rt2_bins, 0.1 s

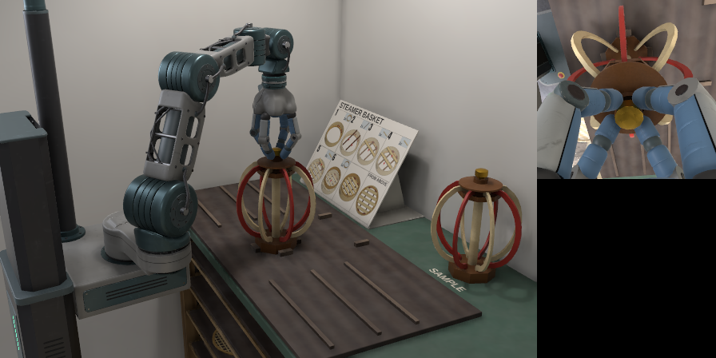R 429 -3 271, -1 -1 -100, 54 -84 0, 24, tips 0 -19 157, 22 0 157, 0 24 158, -21 0 157. Base. Camera -319 -1316 753, 46 82 -35, 87 -49 -2

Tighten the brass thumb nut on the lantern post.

0 128 128 128 128 128 128 243 128 128 128 128 128 128 128 127 128 128 128 128 128 128 128
